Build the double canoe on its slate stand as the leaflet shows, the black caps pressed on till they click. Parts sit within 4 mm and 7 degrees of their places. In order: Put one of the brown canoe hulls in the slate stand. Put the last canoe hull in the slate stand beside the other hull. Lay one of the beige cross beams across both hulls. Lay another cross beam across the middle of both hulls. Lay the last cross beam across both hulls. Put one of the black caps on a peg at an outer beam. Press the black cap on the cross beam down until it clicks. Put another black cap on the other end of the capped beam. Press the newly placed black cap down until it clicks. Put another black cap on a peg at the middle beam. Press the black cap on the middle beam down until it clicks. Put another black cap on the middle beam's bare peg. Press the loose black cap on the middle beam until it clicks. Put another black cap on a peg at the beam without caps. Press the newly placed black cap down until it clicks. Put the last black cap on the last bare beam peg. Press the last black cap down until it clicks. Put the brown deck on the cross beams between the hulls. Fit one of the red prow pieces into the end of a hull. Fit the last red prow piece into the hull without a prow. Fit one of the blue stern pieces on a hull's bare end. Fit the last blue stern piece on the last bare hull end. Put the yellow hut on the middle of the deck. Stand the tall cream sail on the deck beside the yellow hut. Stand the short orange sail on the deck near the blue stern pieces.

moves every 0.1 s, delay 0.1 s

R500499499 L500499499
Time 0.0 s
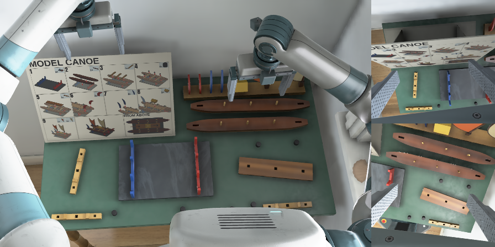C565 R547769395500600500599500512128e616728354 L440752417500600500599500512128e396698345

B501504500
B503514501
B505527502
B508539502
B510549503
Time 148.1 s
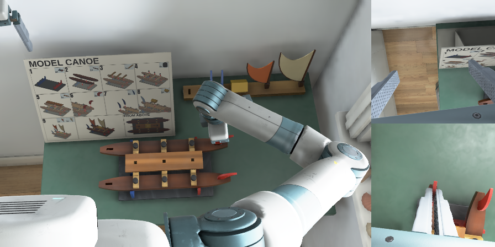C565 R528811380520598502505501400005e584738330 L379752419500600500599500514128e337698346

R499503499501500500500
hold
hold
R500499499
R500500499
R500504499
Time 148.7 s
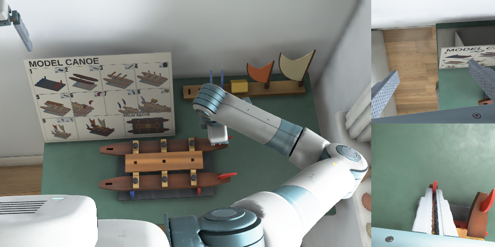C565 R528812380520598503505502400005e584739329 L379752419500600500599500514128e337698346

R500507499
R500507499
hold
hold
hold
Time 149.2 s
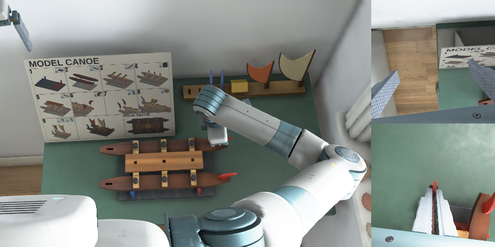C565 R528815380520598503505502400005e583740329 L379752419500600500599500514128e337698346

R500499499500500500513
hold
hold
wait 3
R499491499
R499483501500499500500
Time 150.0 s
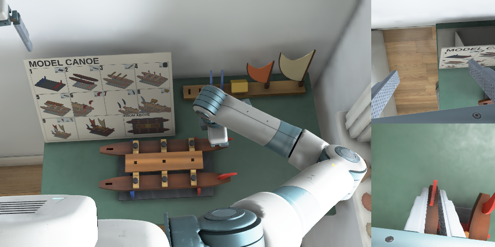C565 R528815380520598503505502400018e583739329 L379752419500600500599500514128e337698346

R498478507500494500500
R497479515500487501500
R496487526499478503500
R495496537498470504500
R494502544498464504500e493486522
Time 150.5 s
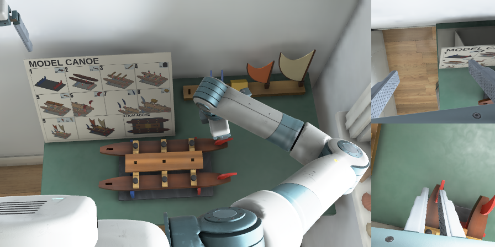C565 R527808386517598505523501403018e584735333 L379752419500600500599500514128e337698346

R492504547498461504500
R492504548498460505500
R492504547497460505500
R493504547497460504500
R493504547496459503500
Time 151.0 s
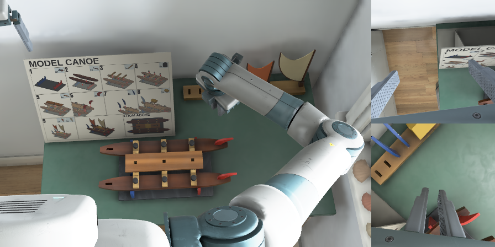C565 R524810407507600507573500432018e579730344 L379752419500600500599500514128e337698346

R493505547496459502500
R494504546496460502500
R494503543496463501500
R495503537497467500500
R496502528498474500500
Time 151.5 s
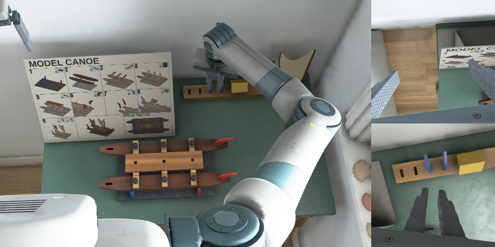C565 R522813428500600502599500484018e565727357 L379752419500600500599500514128e337698346

R498501518499482500500
R499499509500490500500
hold
R500499500
hold
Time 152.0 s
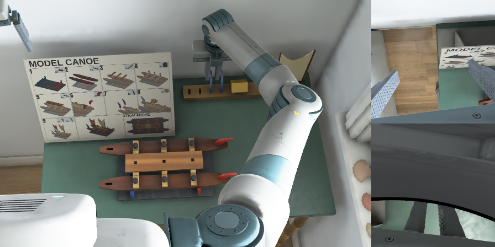C565 R521813435500600500600500506018e560726360 L379752419500600500599500514128e337698346

hold
R500506499
R500514498
R500526498
R500534498
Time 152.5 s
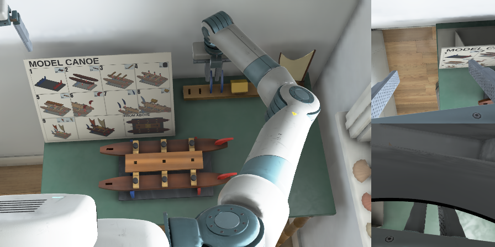C565 R521818434500600500600500506018e558728360 L379752419500600500599500514128e337698346

R499537499e476513503
R499535499e475512504
R500527499
R500519498
R500510498
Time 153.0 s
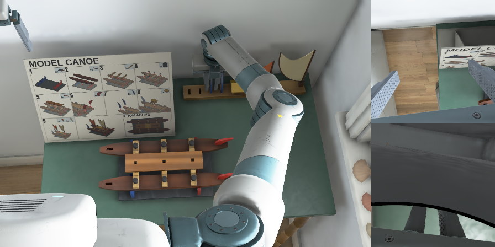C565 R521832434500600500600500506018e550733360 L379752419500600500599500514128e337698346

hold
hold
hold
R500498499500501500482
hold
hold
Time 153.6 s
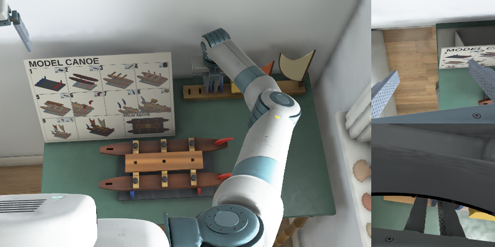C565 R521833434500600500600500505005e550733360 L379752419500600500599500514128e337698346

hold
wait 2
R500494499
R500489499
R500486499
R499485498500499500500
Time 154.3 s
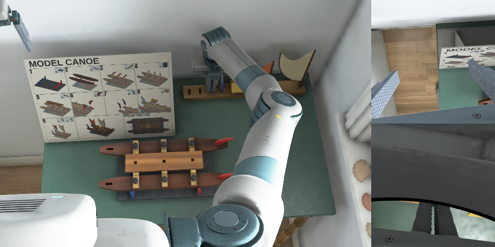C565 R521831435500600500600500505005e551732360 L379752419500600500599500514128e337698346

R497484494500497500500
R494483487500494500500
R488482474500488500500
R481480461500482500500
R475478452500477500500
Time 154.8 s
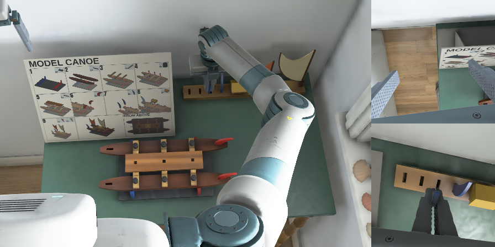C565 R517824428500600501598500517005e560731357 L379752419500600500599500514128e337698346

R471476448499475500500e523494491
R465476449499473500500e514493496
R460476453498472500500
R453479459498472500500
R448482465499472500500
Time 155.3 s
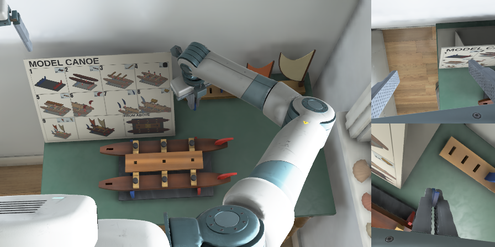C565 R499813406500600500581499558005e567728354 L379752419500600500599500514128e337698346

R444486468499472500500
R442490469499472500500
R441494469500472500500
R442497469500471500500e462505516
R442498469500471501500
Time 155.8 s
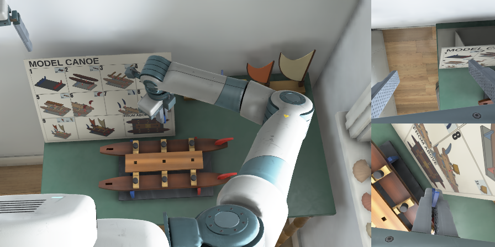C565 R476810394501600500553499585005e554731360 L379753419500600500599500514128e337698346

R442498469500471501500
R442499469500472500500
R443500470500473500500
R448501472500475500500
R455501476500477501500
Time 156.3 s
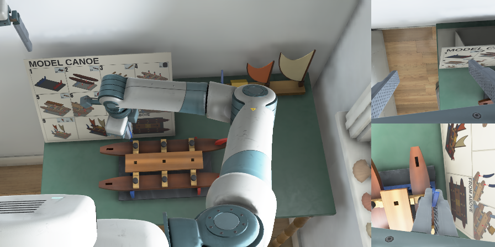C565 R451810381500600500514500599005e534733365 L379752419500600500599500514128e337698346

R466501482500483501500
R476501487500488500500
R488500492500494500500
hold
hold
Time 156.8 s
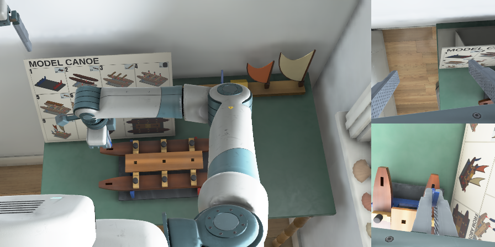C565 R441811376500600500496500600005e525734366 L379752419500600500599500514128e337698346

hold
hold
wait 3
R502499500
hold
hold
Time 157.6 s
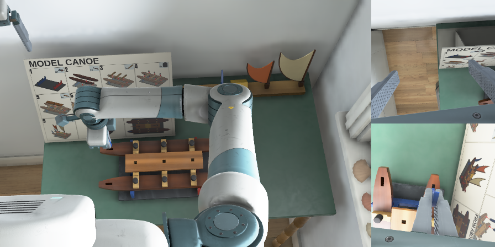C565 R441811376500600500496500600005e525734366 L379752419500600500599500514128e337698346

hold
R500508499
R500515499500499500500
R500518498
R500514499
R500508499
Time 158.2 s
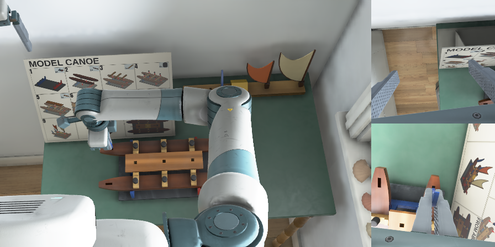C565 R441816376500600500496500600005e524736365 L379752419500600500599500514128e337698346

hold
hold
hold
R501504499
R501508499
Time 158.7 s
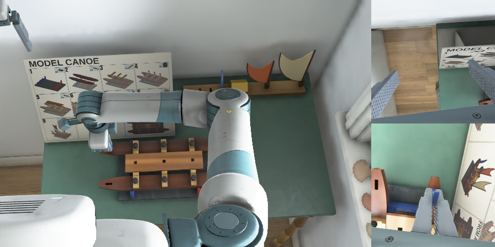C565 R441818376500600500495500600005e524737364 L379752419500600500599500514128e337698346

hold
R501503499
hold
hold
hold
R501499499500500500513
